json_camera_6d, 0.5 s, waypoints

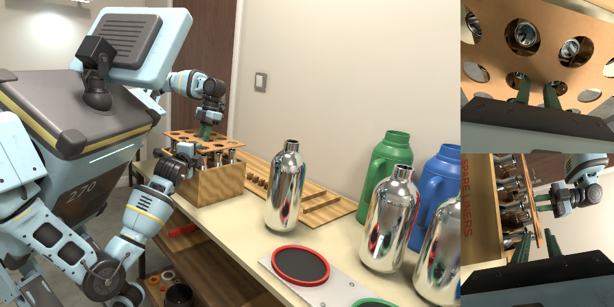R -112 -9 1041, 28 -29 92, 8 -94 -32, 30. L -110 -54 1194, -24 96 17, 64 29 -71, 24. Base. Camera 542, 8 -95 -32
{"right": {"position": [-0.112, -0.009, 1.041], "rotation": [-0.957, -0.158, 0.241, 0.075, -0.944, -0.320], "gripper": 0.030}, "left": {"position": [-0.110, -0.054, 1.194], "rotation": [0.731, 0.063, 0.680, 0.639, 0.288, -0.714], "gripper": 0.024}, "base": [0.000, 0.000, 0.000]}

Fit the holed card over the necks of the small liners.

{"right": {"position": [-0.112, -0.009, 1.041], "rotation": [-0.957, -0.165, 0.240, 0.083, -0.944, -0.318], "gripper": 0.000}, "left": {"position": [-0.110, -0.054, 1.193], "rotation": [0.731, 0.063, 0.680, 0.639, 0.288, -0.714], "gripper": 0.014}, "base": [0.000, 0.000, 0.000]}
